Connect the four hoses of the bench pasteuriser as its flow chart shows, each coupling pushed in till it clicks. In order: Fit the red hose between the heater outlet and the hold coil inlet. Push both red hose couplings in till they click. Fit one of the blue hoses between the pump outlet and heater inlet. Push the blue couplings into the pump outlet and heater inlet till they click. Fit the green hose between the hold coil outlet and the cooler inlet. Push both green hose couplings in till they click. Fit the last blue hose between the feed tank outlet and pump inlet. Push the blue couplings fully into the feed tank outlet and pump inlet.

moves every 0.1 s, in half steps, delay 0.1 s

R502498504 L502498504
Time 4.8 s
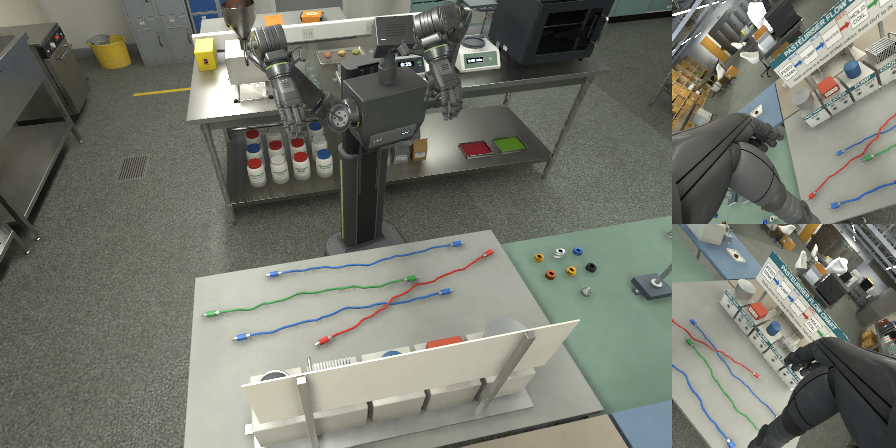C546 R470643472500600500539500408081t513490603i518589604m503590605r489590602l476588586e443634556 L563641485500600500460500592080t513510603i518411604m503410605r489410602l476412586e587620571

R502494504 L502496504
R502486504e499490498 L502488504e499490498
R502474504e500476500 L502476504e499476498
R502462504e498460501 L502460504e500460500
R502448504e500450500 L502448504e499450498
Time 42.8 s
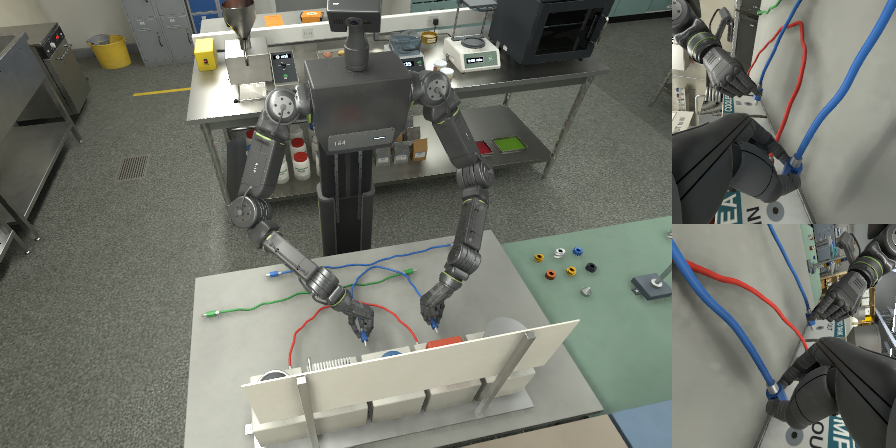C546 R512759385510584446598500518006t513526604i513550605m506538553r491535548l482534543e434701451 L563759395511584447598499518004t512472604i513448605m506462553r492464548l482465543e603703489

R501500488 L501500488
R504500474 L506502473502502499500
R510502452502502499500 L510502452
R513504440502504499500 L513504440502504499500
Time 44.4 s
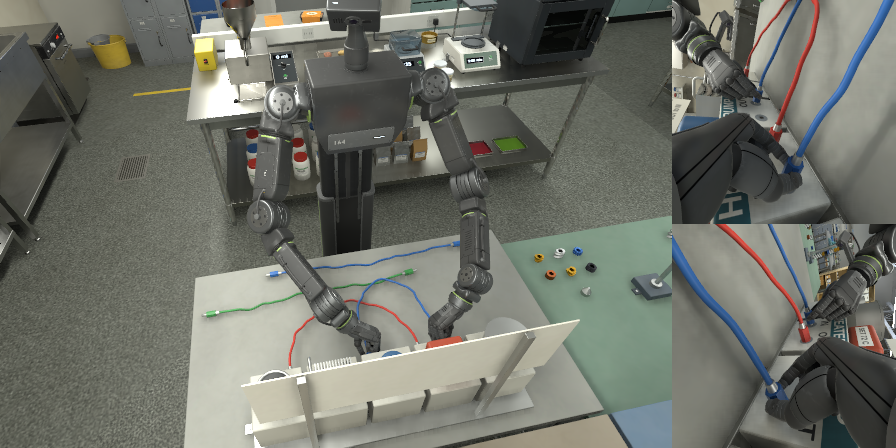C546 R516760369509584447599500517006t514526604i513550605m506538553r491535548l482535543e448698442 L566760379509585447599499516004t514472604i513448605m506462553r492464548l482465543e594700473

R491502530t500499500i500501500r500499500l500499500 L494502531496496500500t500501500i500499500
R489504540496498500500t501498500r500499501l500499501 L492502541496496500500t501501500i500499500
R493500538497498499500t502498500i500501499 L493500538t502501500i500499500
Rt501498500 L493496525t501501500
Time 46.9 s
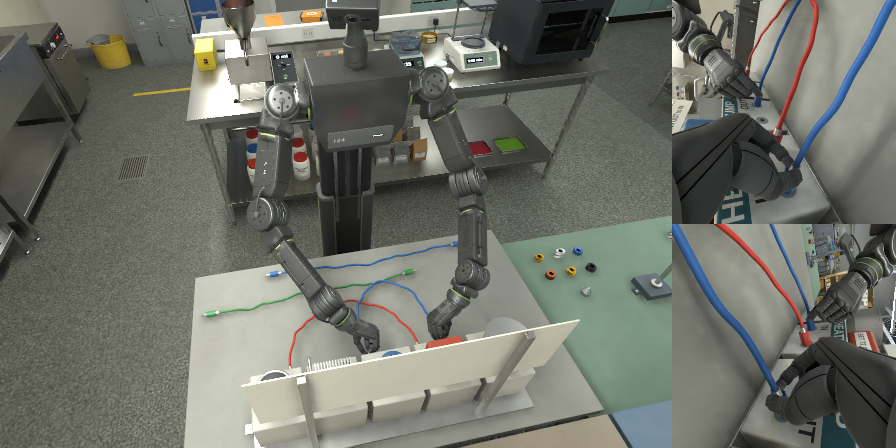C546 R515760371511583445598500519000t516530604i515548605m505537555r492533550l482534545e448699442 L565760381510583446598499518000t516470604i515453605m505463555r492466549l482466544e594700474

R500504489t498508497i500491497m501500498 L506506489t498491497i500509497m500499498l500499499
R498506501t498507498i500492498r500501498 L503506501t498492498i500507498r499499499
R497504508t498506498i500493498m500501499l500501499 L500506509t498493498
R496504515 L497506514t498494498i500507498
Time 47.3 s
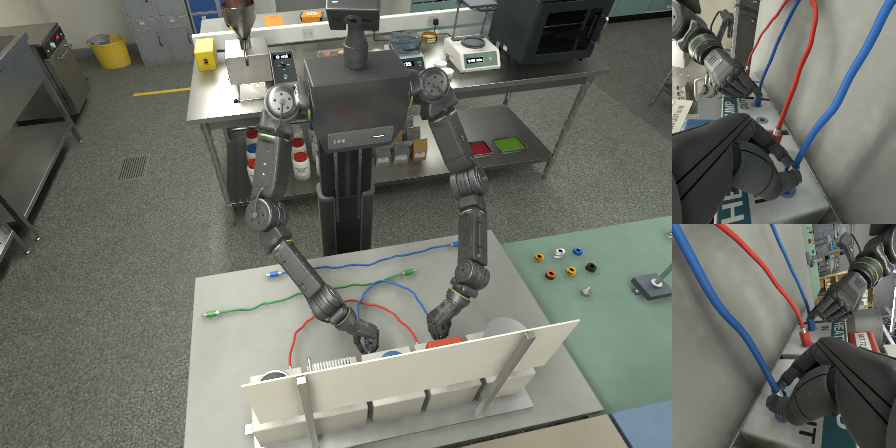C546 R515760371511583445598500519001t514529604i514548605m506537553r492534548l482534543e445699444 L565760381511583445598499518000t515470604i514452605m505462553r491465548l482465543e596701476

Rt499505499i501494498r500501500l500501500 Lm500500501
Rm500500501 L499502512i501507498
Rl500500501 Lr500500501l500500501
Rt501504499 Li501506498m500500501
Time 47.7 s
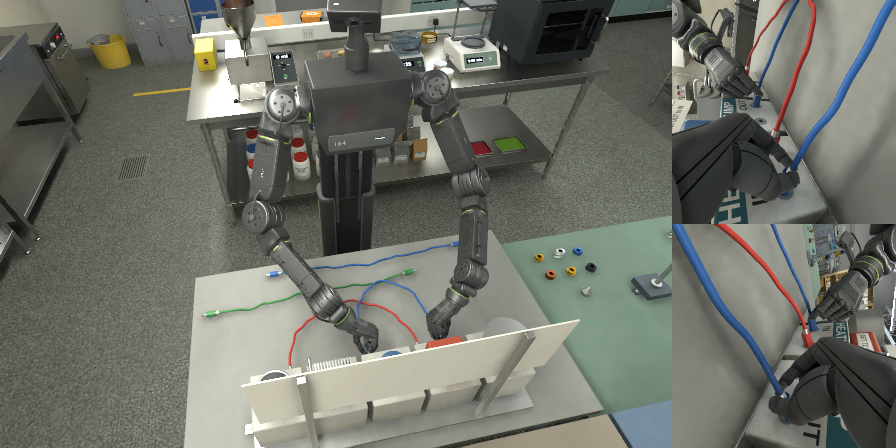C546 R515761372511583445598500518001t512530604i514548605m506538554r492535548l482535543e444700445 L565761382511583445598499518000t512470604i513451606m505462553r491464548l482465543e597702478

Rm500499501
hold
R499492507t501503499i500495498m500500502r500500501l501500501 L498494510500498500500t502496499i501505498m500500502r500500501l500501501
R499480512500504500500t501497500i500502500m500500502r500499503l500500501 L497482514500496500500t502503500i500499499m500502503r500501502l501502502
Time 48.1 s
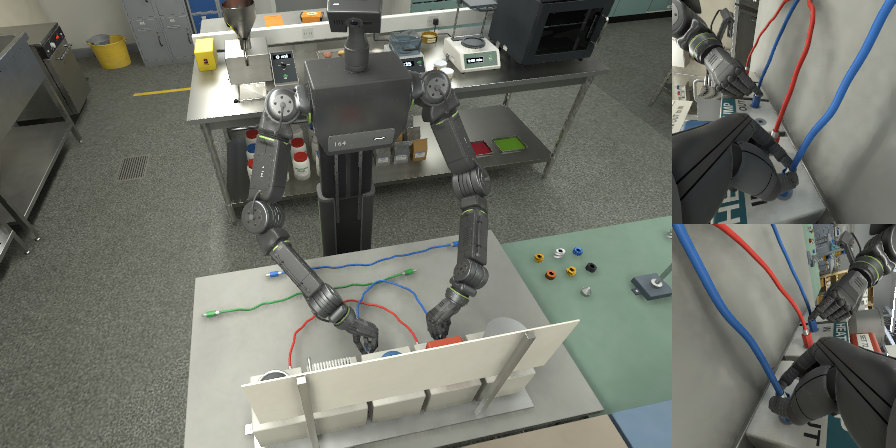C546 R515761372511583445598500518000t512530604i514548605m506537555r492535548l482535544e443700445 L565761382511583445598499519000t511470604i513451605m505462554r491465549l482466544e597702478

R492460527500510500500t501491500i499509500m499500506l500499503 L498462529500486500500t502509501i500492500m500502505r500501503l500501502
R481434547500522500500t500489500i499511500m499500504r500499506l501498505 L498436551499474498500t501512501i499489501m500500504r500502504l500501505
R462432563500536500500m500501503l501498504 L505434572497458499500i499490501m500499504e533520586
R440448563498550501500m500500502 L515448585496444500500m500499503r500501503l501500503e512534606
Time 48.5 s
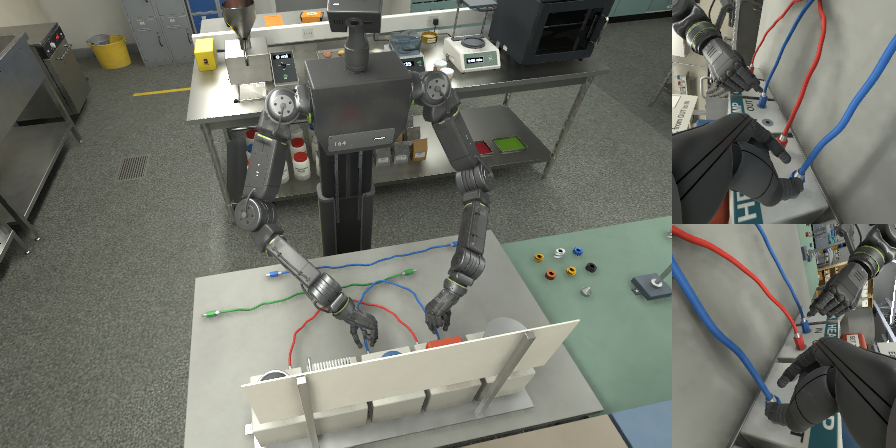C546 R512753378505583444600500508016t512520604i513558605m505537560r492534554l482533549e435700449 L565753389518583447595498531014t513480605i513442606m505463560r491467553l482467549e603703487

R418472562498560501500l500500501 L529472592496436502500e485546620
R402486560498564501500 L539486599496430502500
R390492563498566501500m500500501 L545494603496428500500m500500501r500499501
R387496565496568502500 L548496604497428499500
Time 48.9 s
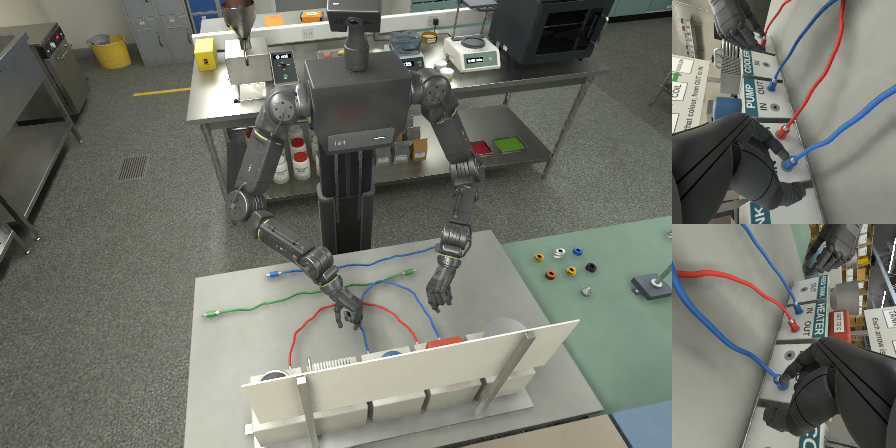C546 R497749389486583446597500474018t512518604i512560605m505537561r492534555l482533550e426706467 L571749405536582456578500563018t513482605i513439606m505463562r492467555l482467550e599711508

R386498563496568502500e486532628 L548500604497428499500
R388504562497568503500 L547504602497428499500
R388508562499568503500 L548510604497428497500
R387514565499568503500 L549514607498428496500
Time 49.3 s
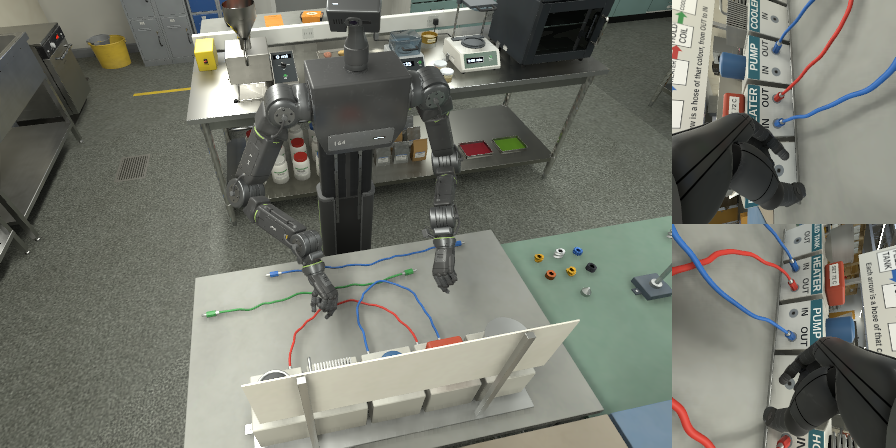C546 R478749399466582454580500440018t512518604i512560605m505537562r492534555l482533550e424711487 L579749422550582471547502588018t513482605i513439606m505463562r492466555l482467550e585716526

R383520567499568503500 L551520611499428498500e415496590
R383526567500566504500 L551526611499428498500e444488577
R385530566500566504500 L550528609499428498500e465484565
R387532565500566504500 L550532605499430498500e482482554
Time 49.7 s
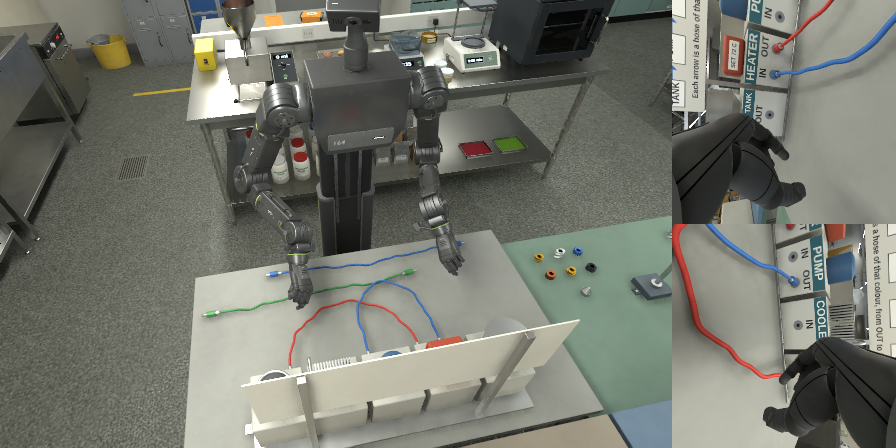C546 R458752410451582469552499415018t512518604i512560605m505537562r492534555l482533550e426711505 L587752440558581493508503600018t513482605i513439606m505463562r492466555l482467550e574714540

R398530560499562503500 L545530594499436498500e487484541
R413526551499552503500 L536526578499446498500e491488530
R440520537501536502500 L525518557499462498500e495492518
L514512531500478500500e497496508
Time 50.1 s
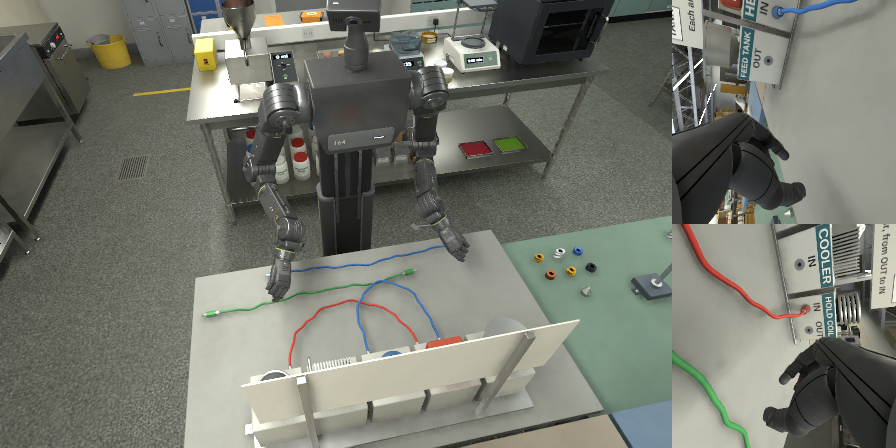C546 R443756419444581485524499403018t512518604i512560605m505537562r492534555l482533550e431711515 L594756455558581510476504597018t513482605i513439606m505463562r492466555l482467550e573712546

R487508510 L506506513e499498503
R497504503501504502500 Le499500498
hold
hold
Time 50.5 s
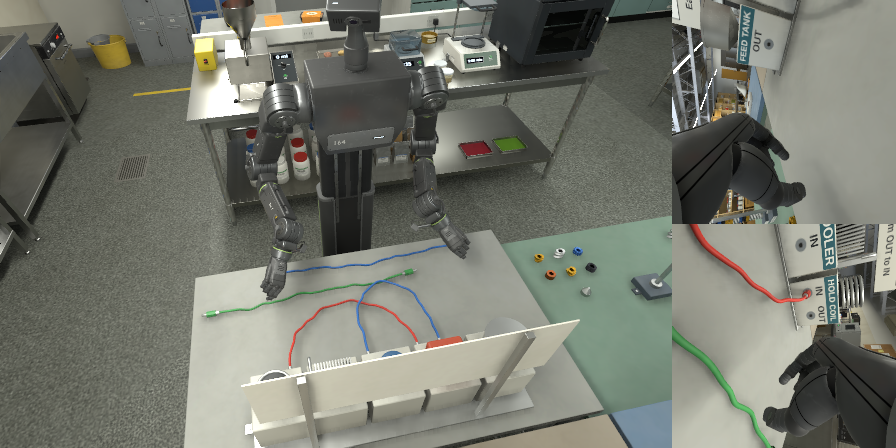C546 R441757420442581488520499402018t512518604i512560605m505537562r492534555l482533550e432711516 L595757456557581513472504596018t513482605i513439606m505463562r492466555l482467550e572712547

R500500500
hold
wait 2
R501500497
hold
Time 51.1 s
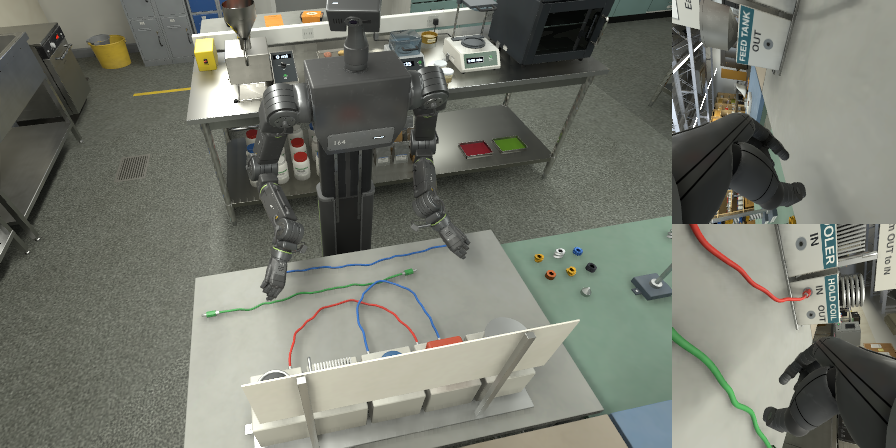C546 R441757420442581488520500402018t512518604i512560605m505537562r492534555l482533550e432711516 L595757456557581513472504596018t513482605i513439606m505463562r492466555l482467550e572712547

hold
hold
hold
B500497500
B500487500
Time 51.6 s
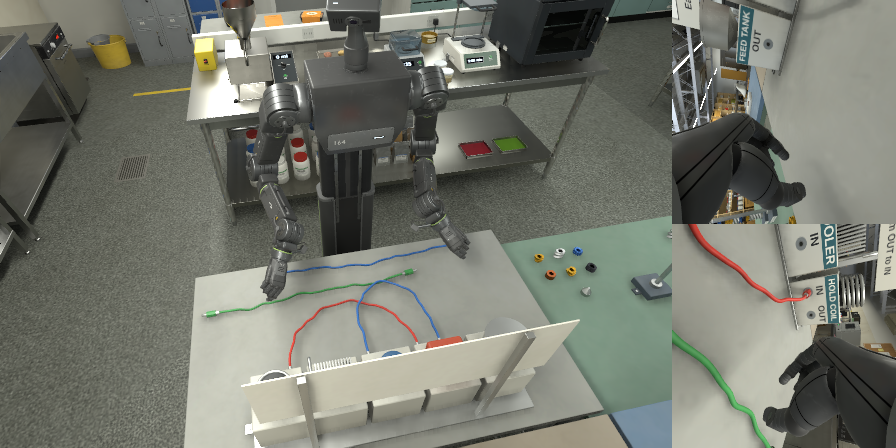C546 R441757420442581488520500402018t512518604i512560605m505537562r492534555l482533550e432711516 L594757456557581513472504596018t513482605i513439606m505463562r492466555l482467550e572712547

B500473500
B500460500
B500450500
B500444500
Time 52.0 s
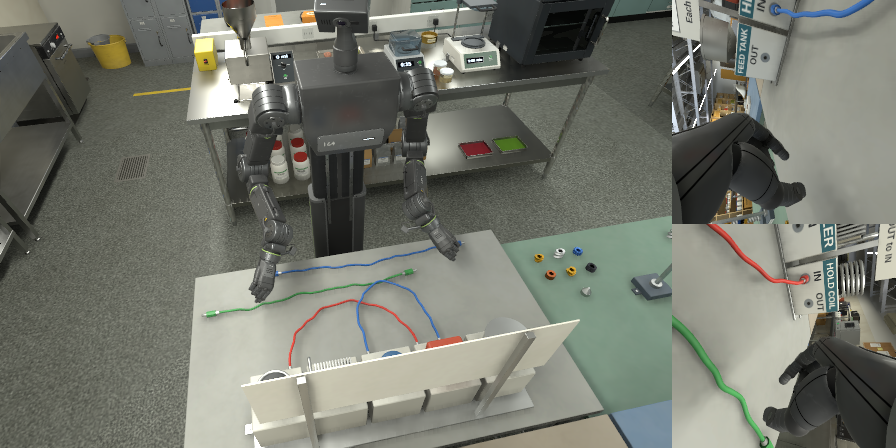C546 R426757417442581488520500402018t512518604i512560605m505537562r492534555l482533550e417711513 L580757453557581513472504596018t513482605i513439606m505463562r492466555l482467550e557712544

B500443500
B500446500
R505498502 B500453500
L505502502500500500500 B500464500
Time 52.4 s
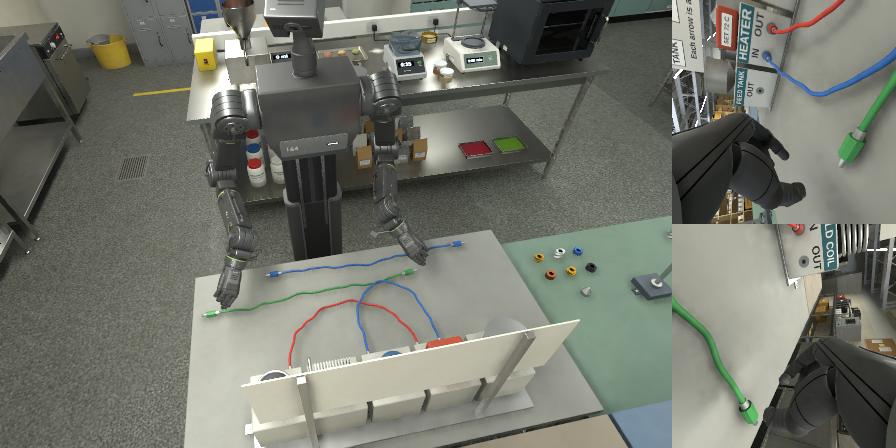C546 R403757412443581488520500402018t512518604i512560605m505537562r492534555l482533550e395711509 L556757449557581513472504596018t513482605i513439606m505463562r492466555l482467550e535712540

B500477500
L508502503
hold
hold
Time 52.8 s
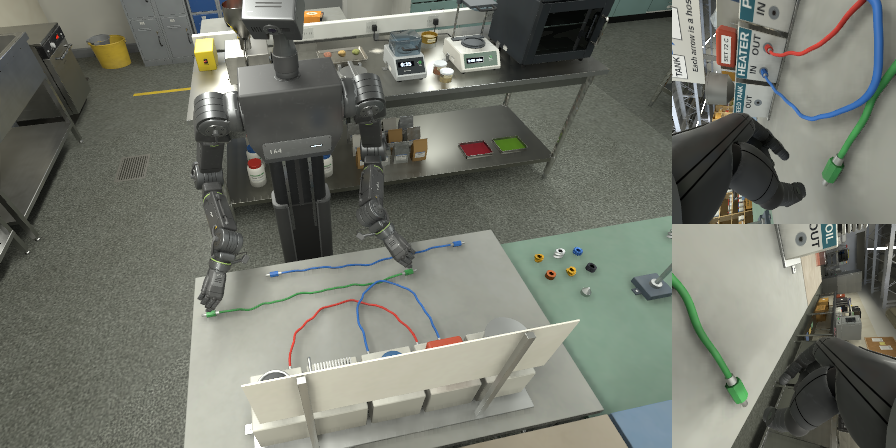C546 R398757411443581488520500402018t512518604i512560605m505537562r492534555l482533550e389711508 L551757448557581513472504596018t513482605i513439606m505463562r492466555l482467550e529711539

hold
hold
hold
hold
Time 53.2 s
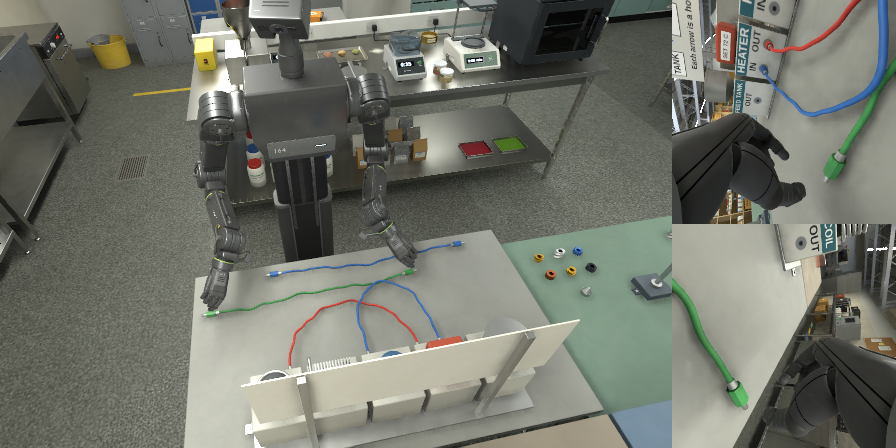C546 R398757411442581488520500402018t512518604i512560605m505537562r492534555l482533550e389711508 L552757448557581513472504596018t513482605i513439606m505463562r492466555l482467550e529712539

hold
L503500501
hold
hold
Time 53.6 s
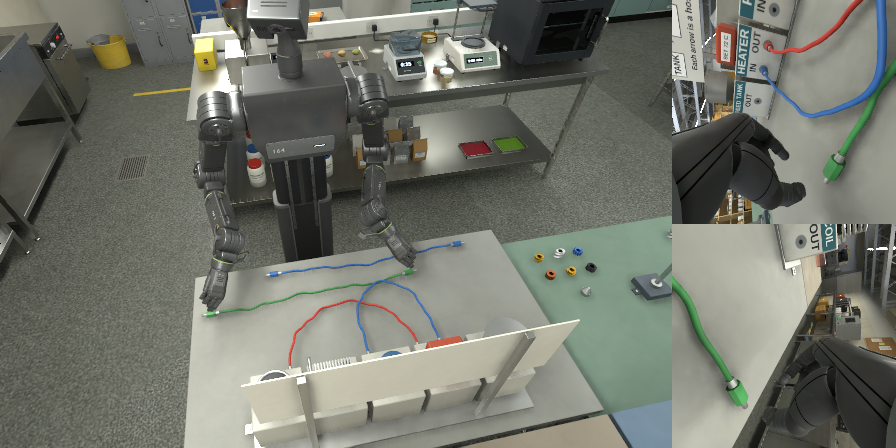C546 R398757411442581488520500402018t512518604i512560605m505537562r492534555l482533550e389711507 L552757448557581513472504596018t513482605i513439606m505463562r492466555l482467550e529712539

hold
R498518501 L500518500503500501500
R498536501 L501538502504498500500
R496560502 L503560501505498502500
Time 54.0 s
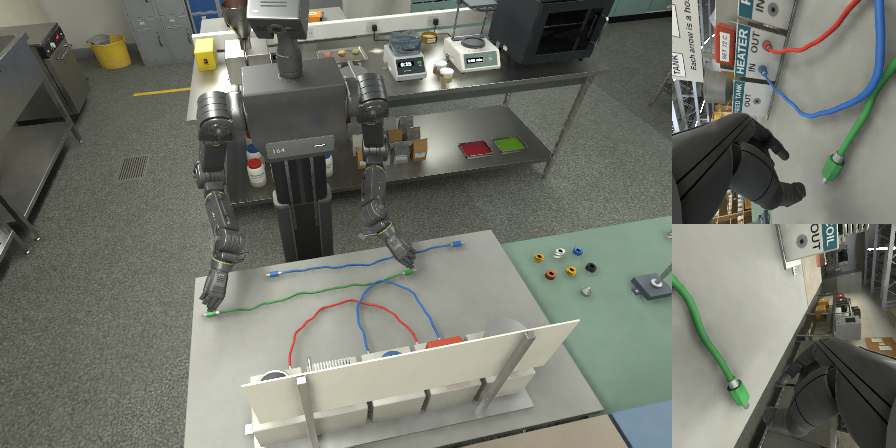C546 R398760411442581488520500402018t512518604i512560605m505537562r492534555l482533550e389712507 L552760448557581514472503596018t513482605i513439606m505463562r492466555l482467550e529712538

R496570502 L502570499505498502500
R498564501 L500564500e505508481
R501548502 L500548500e513504485
R501528502 L501528502
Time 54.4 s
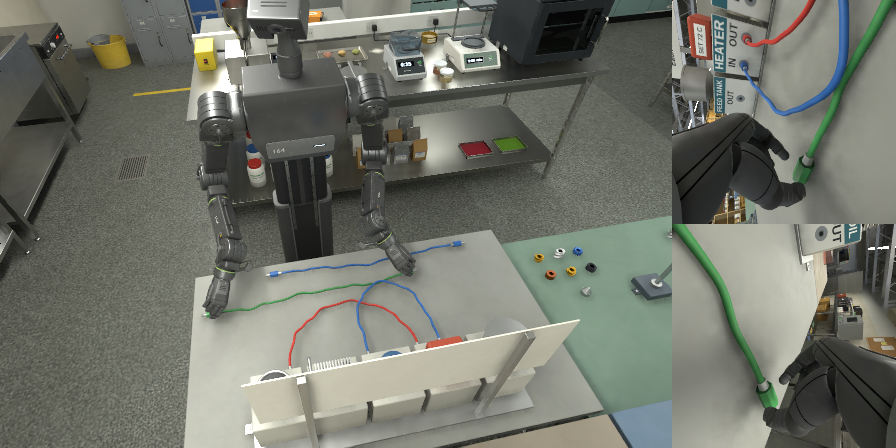C546 R397770411442581488520500402018t512518604i512560605m505537562r492534555l482533550e392713507 L552770448557581517471500596018t513482605i513439606m505463562r492466555l482467550e529713535

hold
hold
hold
hold
Rt500504501i500495500 Lt500494500i500507500
